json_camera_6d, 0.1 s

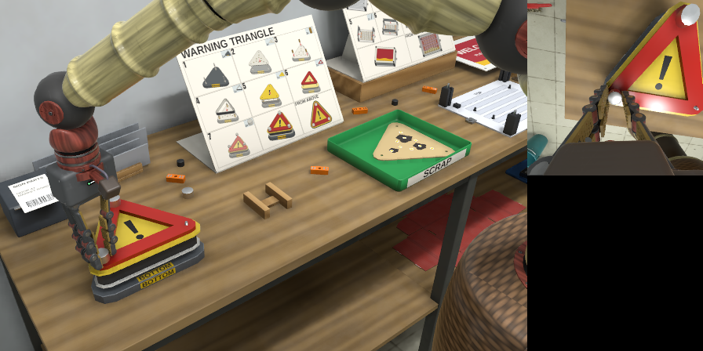R -277 125 918, 1 84 55, 66 -42 62, 24. Base. Camera 709, -1 -83 -55
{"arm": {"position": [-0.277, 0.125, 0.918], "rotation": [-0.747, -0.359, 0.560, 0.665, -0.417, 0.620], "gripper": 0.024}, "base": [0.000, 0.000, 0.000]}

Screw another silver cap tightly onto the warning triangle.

{"arm": {"position": [-0.277, 0.126, 0.919], "rotation": [-0.331, -0.511, 0.793, 0.944, -0.195, 0.268], "gripper": 0.018}, "base": [0.000, 0.000, 0.000]}
